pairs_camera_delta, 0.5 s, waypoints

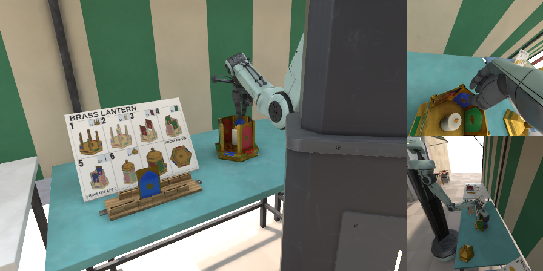R 164 -99 1150, 6 92 39, 36 -38 85, 16, tips 20 39 149, 30 73 150, 8 74 150, -13 48 79. Base. Camera 1240, -6 -94 -33

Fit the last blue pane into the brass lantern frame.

position x=-51 y=-11 z=-71 rotation rx=-0.6 ry=-9.8 rz=-0.7 grip=-1 thumb thumb_x=+0 thumb_y=+0 thumb_z=+0 index index_x=+0 index_y=+0 index_z=+0 middle middle_x=+0 middle_y=+0 middle_z=+0 ring ring_x=+0 ring_y=+0 ring_z=+0 | base forward=+0 left=+0 turn_left=+0.0
